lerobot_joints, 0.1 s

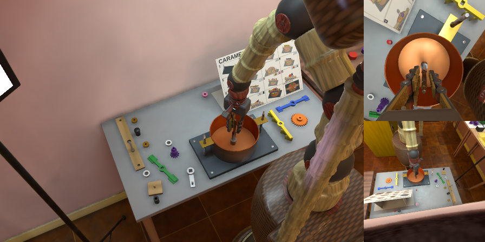R joints 5 5 43 111 0 21 67, 432 -33 939, 0 0 -100, -95 -32 0, 22. Torso joints 313. Camera -149 565 2067, 52 -31 -79, -59 -81 -7
{"j1.pos": 4.8, "j2.pos": 4.5, "j3.pos": 42.9, "j4.pos": 111.2, "j5.pos": -0.5, "j6.pos": 21.2, "j7.pos": 66.8, "grip.pos": 17, "t1.pos": 312.9}

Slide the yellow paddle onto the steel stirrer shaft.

{"j1.pos": 4.7, "j2.pos": 4.6, "j3.pos": 42.9, "j4.pos": 111.2, "j5.pos": -0.5, "j6.pos": 21.2, "j7.pos": 66.8, "grip.pos": 17, "t1.pos": 312.9}
